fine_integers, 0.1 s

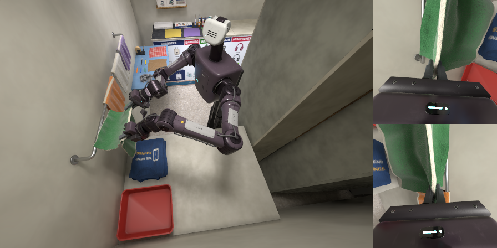R 631 51 605, 87 -10 -49, 47 -14 87, 6. L 688 227 606, 83 -25 -50, -48 15 -87, 9. Base. Camera 506 625 1212, -20 -48 -85, -92 40 -2
63104,5102,60492,17223,14048,9137,581,68779,22740,60634,-13677,18478,-10677,889,0,0,0

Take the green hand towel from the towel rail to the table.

61266,5607,59132,17238,14304,9386,0,66860,23401,59395,-13685,18493,-10669,588,10,-4,-5
